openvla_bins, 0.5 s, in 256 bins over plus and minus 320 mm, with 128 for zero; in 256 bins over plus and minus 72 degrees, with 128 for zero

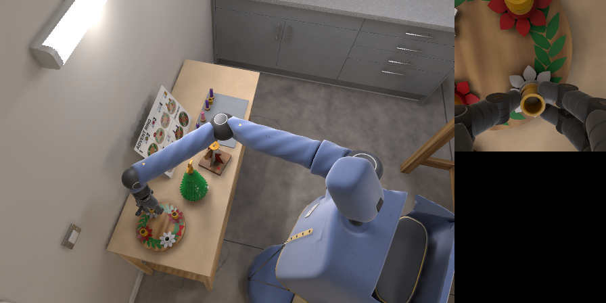R -378 290 1555, -1 48 87, -91 -37 19, 20, tips 0 -22 176, 15 18 177, -15 23 178. Base. Camera 1576, 1 -49 -87

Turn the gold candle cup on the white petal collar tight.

128 128 127 128 128 128 57 128 126 128 128 132 128 128 130 128 128 128 128
